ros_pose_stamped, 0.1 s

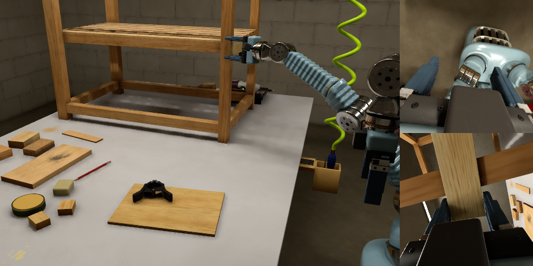R 748 -398 401, 93 -36 -3, 0 9 -100, 58. L 280 249 251, 0 0 -100, 0 -100 0, 94. Camera 391 988 623, 30 -88 -37, -95 -32 1
right_pose: {position: {x: 0.7483, y: -0.3976, z: 0.4008}, orientation: {x: -0.383, y: 0.607, z: -0.557, w: 0.417}}
right_gripper: {position: 0.0579}
left_pose: {position: {x: 0.2798, y: 0.2489, z: 0.2509}, orientation: {x: 1.000, y: 0.000, z: -0.001, w: 0.000}}
left_gripper: {position: 0.0940}

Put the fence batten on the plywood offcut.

right_pose: {position: {x: 0.7487, y: -0.3982, z: 0.4014}, orientation: {x: -0.383, y: 0.608, z: -0.557, w: 0.417}}
right_gripper: {position: 0.0473}
left_pose: {position: {x: 0.2800, y: 0.2488, z: 0.2508}, orientation: {x: 1.000, y: 0.000, z: -0.001, w: -0.001}}
